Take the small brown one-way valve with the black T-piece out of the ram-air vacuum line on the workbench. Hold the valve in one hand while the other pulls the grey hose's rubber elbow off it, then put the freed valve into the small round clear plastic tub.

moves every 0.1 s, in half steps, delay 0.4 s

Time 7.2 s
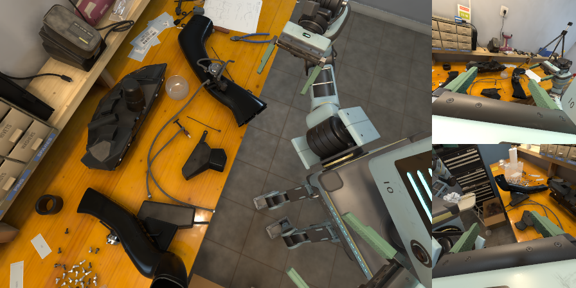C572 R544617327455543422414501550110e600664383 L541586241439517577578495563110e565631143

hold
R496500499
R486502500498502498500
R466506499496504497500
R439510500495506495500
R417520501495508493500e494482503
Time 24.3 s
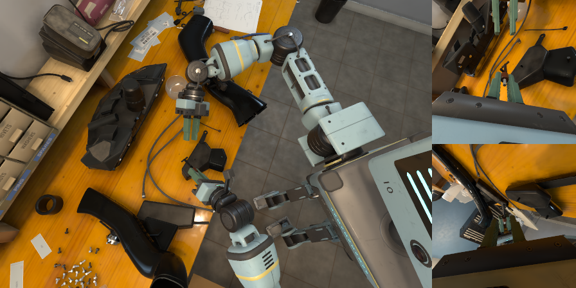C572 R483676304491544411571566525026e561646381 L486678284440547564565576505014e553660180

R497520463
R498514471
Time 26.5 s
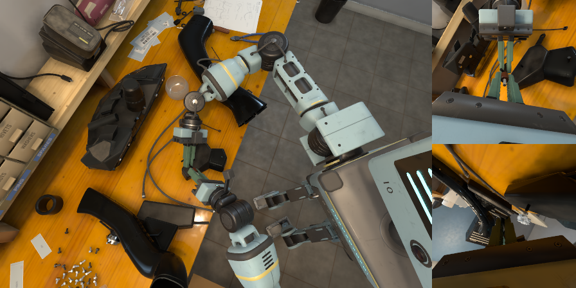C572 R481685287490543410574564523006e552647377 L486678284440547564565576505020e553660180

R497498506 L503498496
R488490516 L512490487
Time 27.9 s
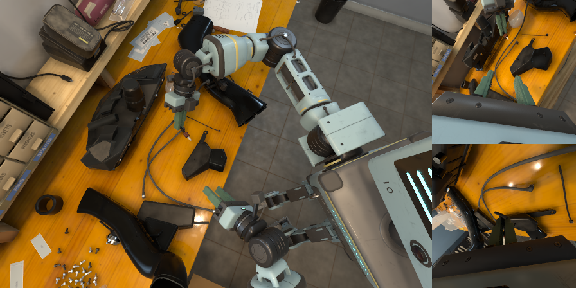C572 R472675325477583449560553559006e556644379 L503658265440547565565576505045e557652158

R485484595552500517500
R485488595552500517500
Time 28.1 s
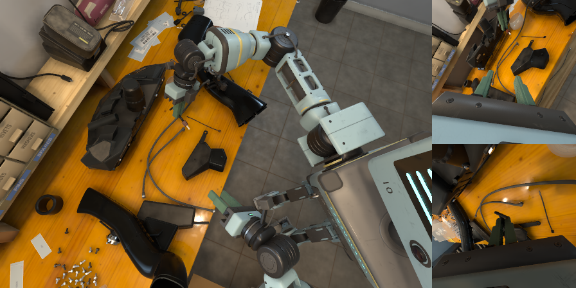C572 R470673335471590466557544569006e557645380 L506653262440547565565576505045e557649155

R486498589548498517500
R485510583546498516500
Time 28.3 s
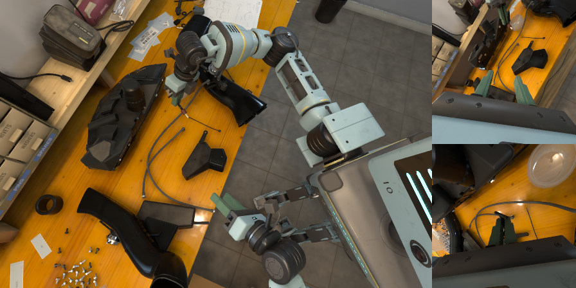C572 R469670346466592483554534577006e557644380 L507651262440547565565576505045e558648154

R484516574540500516500e521508509
R488516557531500510500
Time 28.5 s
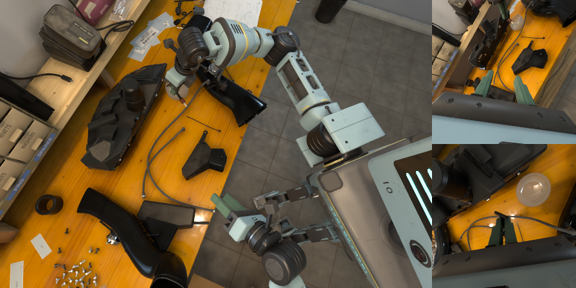C572 R467669356460592501553522582006e559644380 L507651261440547565565576505045e558648154

R491512537519500507500
R496508518510500503500
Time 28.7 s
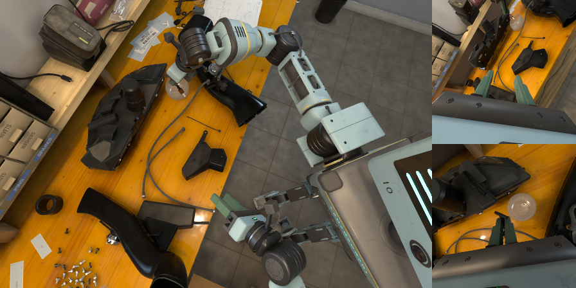C572 R466670365454588516551511585006e561644381 L507651261440547565565576505045e558648154

hold
hold
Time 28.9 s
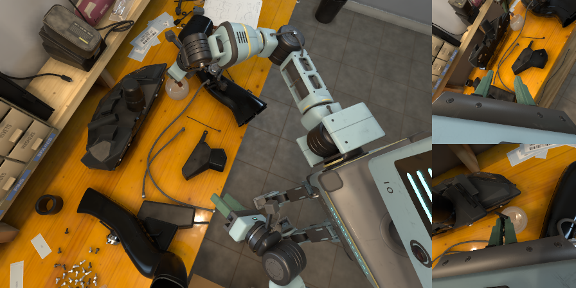C572 R464671372450583526550503586006e563645382 L507651262440547565565576505045e558647154

hold
hold
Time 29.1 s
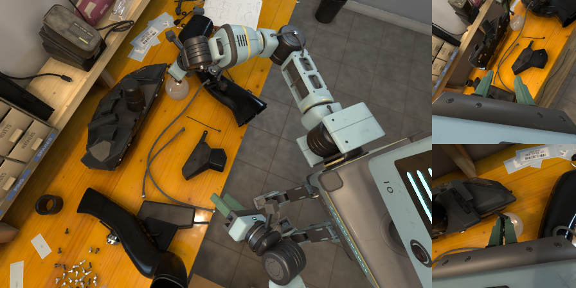C572 R464672374449581530550500586006e564645382 L507651262440547565565576505045e558648154

R497518504
R495536505
R495554505
R495564503
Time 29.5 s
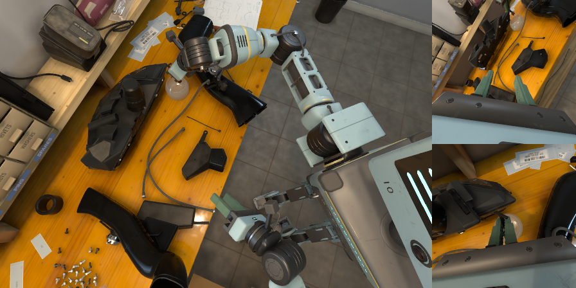C572 R464672374449581530550500586006e564645382 L507651262440547565565576505045e558647154

R498562502
R500548502
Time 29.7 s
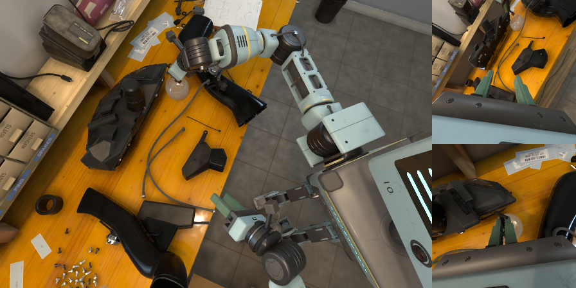C572 R463675374449581530550500586006e564645382 L507651261440547565565576505045e558647154

R502536500
R502524500
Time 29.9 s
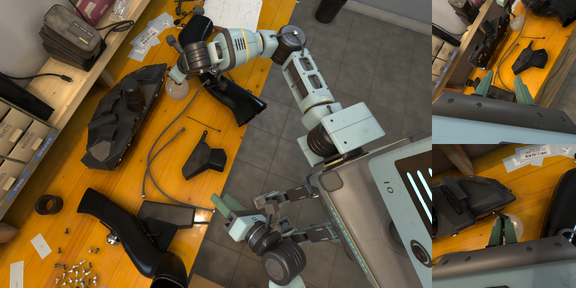C572 R463681375449581530550500586006e565645382 L507651262440547565565576505045e558647154

R500512500
hold
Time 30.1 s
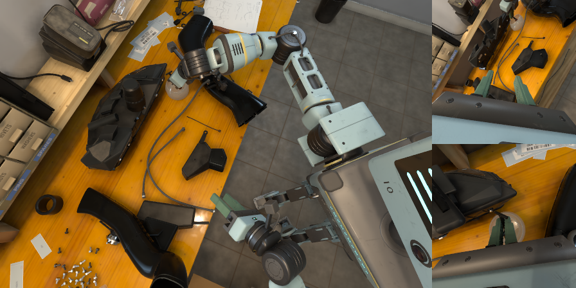C572 R462687375449581530550500586006e565645382 L507651262440547565565576505045e558647154

hold
R500502500500500500514
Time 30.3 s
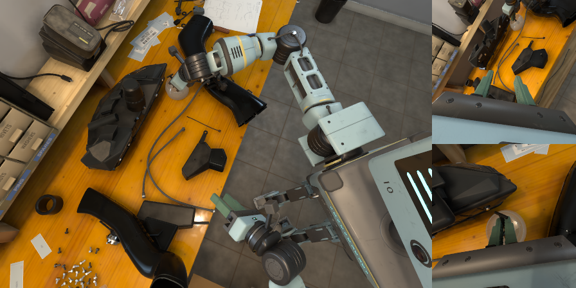C572 R463691375449581530550500586006e565645382 L507651262440547565565576505045e558647154

hold
hold
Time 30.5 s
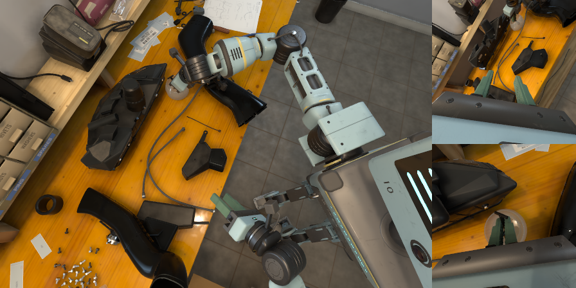C572 R463692375449581530550500586006e565645382 L507651261440547565565576505045e558647154

hold
hold
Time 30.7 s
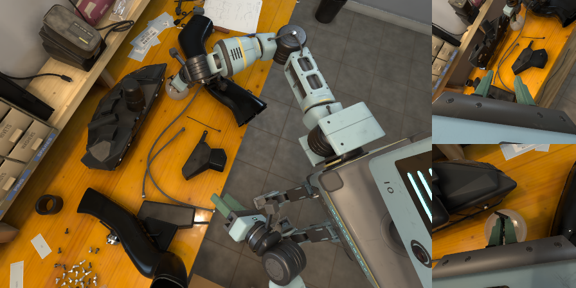C572 R463692375449581530550500586006e565645382 L507651261440547565565576505045e558647154

hold
R505490497
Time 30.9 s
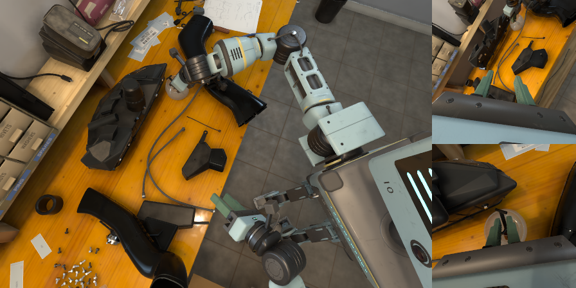C572 R463692375449581530550500586020e565645382 L507651262440547565565576505045e558648154

R513474492
R524454485
